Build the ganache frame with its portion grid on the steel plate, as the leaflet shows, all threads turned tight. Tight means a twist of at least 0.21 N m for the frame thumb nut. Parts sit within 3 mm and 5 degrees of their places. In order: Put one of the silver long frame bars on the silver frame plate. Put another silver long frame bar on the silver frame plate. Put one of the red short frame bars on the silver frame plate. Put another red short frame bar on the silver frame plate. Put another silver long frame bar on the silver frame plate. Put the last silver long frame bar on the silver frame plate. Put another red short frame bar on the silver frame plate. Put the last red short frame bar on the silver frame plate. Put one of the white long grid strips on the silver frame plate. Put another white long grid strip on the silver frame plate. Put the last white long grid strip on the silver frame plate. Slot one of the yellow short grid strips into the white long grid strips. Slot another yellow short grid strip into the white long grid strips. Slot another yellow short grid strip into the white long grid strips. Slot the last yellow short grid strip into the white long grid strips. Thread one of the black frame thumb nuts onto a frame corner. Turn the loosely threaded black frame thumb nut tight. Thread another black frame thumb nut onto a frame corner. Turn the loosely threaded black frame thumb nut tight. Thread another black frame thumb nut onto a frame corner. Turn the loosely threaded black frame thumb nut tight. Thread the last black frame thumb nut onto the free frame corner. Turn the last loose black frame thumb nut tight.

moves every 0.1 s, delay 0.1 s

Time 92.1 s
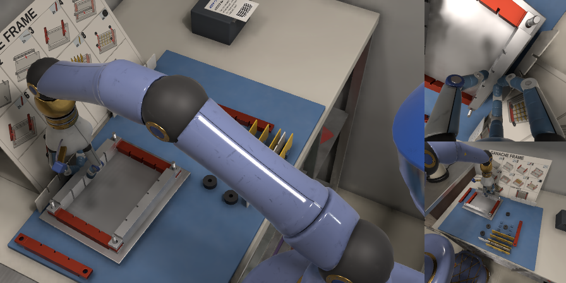C550 R428762446506600496415507553013t500479646i506509642m494509642e484670402

Ri501500500m499500500
R500500500t500499500i502501500m498501500
R500499500t500499500i502501500m498501500
R500497501t500501500i500499500m500499500
R499489501t500495500i506503501m494503501
R499478499t500493500i512504503m489504503
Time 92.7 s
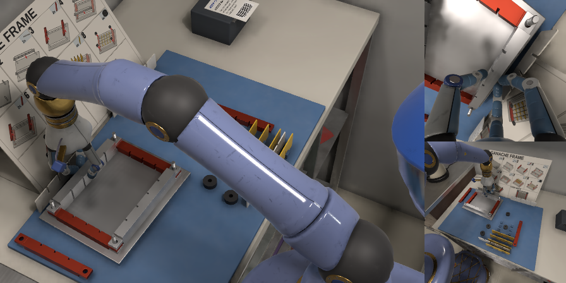C550 R428761446506600496415507553019t500475647i509511642m491511642e484670402

R498469490t500492499i514504503m487504503
R497468479501503501500t500498500i511502503m489502503
R494478466502516501500t500501500i507501502m493501502
R492491457502530500500
R492498457502539500500m498500501
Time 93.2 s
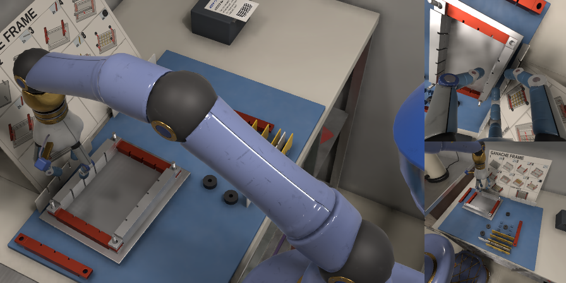C550 R426749436504600497424505565040t500470646i523514646m477514646e487661395

R494499463503543500500t500501500i501500500
R495499468503545500500i501500500m499500500
R495500469502545501500
R495501468502544501500
R495503467502543501500
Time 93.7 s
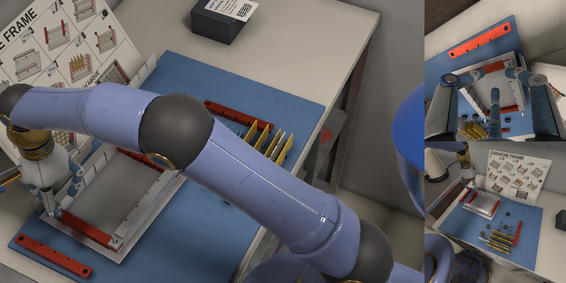C550 R422749415501600499502501600041t500471646i525514646m475514646e486655377

R494510466502539501500
R494517467501533501500
R496521478500521501500
R499521491
R500514499500501500500
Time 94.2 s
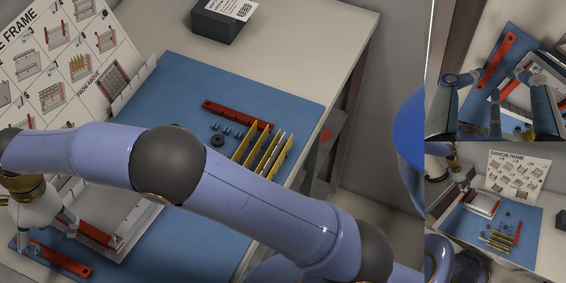C550 R419757402500600500548500588041t500471646i525514646m475514646e483658367

hold
hold
R501499500
R501501500
R500506500
R500512499
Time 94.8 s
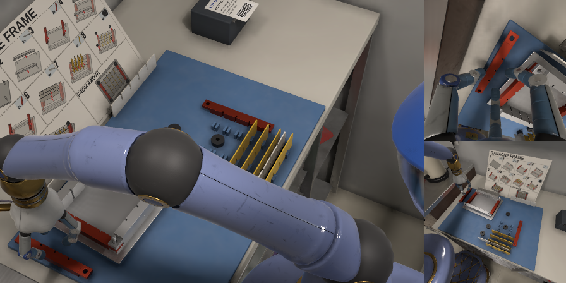C550 R419759402500600500548500588041t500471646i525514646m475514646e482658367

R500517499500500501500
R501519500
R501516500
R500512500
R500507500
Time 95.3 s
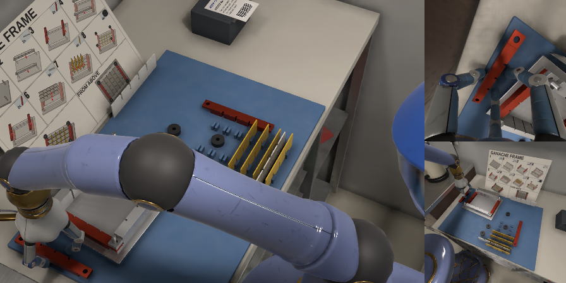C550 R419767402499600500548500588041t500471646i525514646m475514646e480661368

R500503500t500502500i498499500m502499500
Rt500508500i493496500m507496500
Rt500511500i490494500m510494500
Rt500511500i490494500m510494500
Rt500504498i495497497m505497497
